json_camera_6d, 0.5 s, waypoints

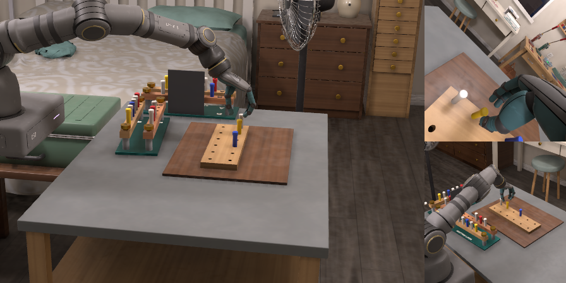R 71 -81 1910, -3 94 34, 97 11 -22, 27, tips 13 20 105, 18 60 105, 4 59 105. Base. Camera 662, 2 -94 -34
{"arm": {"position": [0.071, -0.081, 1.910], "rotation": [0.246, -0.321, 0.915, 0.969, 0.109, -0.222], "gripper": 0.027, "thumb": [0.013, 0.020, 0.105], "index": [0.018, 0.060, 0.105], "middle": [0.004, 0.059, 0.105]}, "base": [0.000, 0.000, 0.000]}

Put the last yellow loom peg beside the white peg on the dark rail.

{"arm": {"position": [0.074, -0.070, 1.913], "rotation": [0.246, -0.324, 0.914, 0.969, 0.105, -0.224], "gripper": 0.020, "thumb": [0.013, 0.025, 0.105], "index": [0.018, 0.056, 0.105], "middle": [0.004, 0.055, 0.105]}, "base": [0.000, 0.000, 0.000]}
